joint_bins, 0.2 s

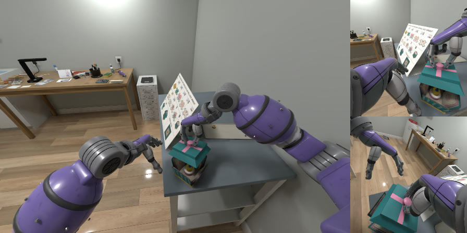R joints 64 54 -30 115 71 -83 14, 467 -197 168, -20 6 -98, 84 52 -14, 17, tips 13 30 124, 23 62 126, 6 62 126, -10 43 56. L joints 61 21 -46 117 34 -75 59, 465 -72 147, -12 -52 -85, -98 22 0, 96, tips 15 12 123, 21 -105 124, 4 -106 126, -13 -107 122. Torso joints 426. Base. Camera 170 -29 543, 76 -27 -60, -34 -94 0

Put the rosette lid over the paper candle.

118 128 126 126 123 138 123 8 128 128 128 128 128 128 128 128 128 128 128 128 128 128 128 128 128 128 128 255 128 128 128 128 128 128 128 128 128 128 128 128 128 128 128 128
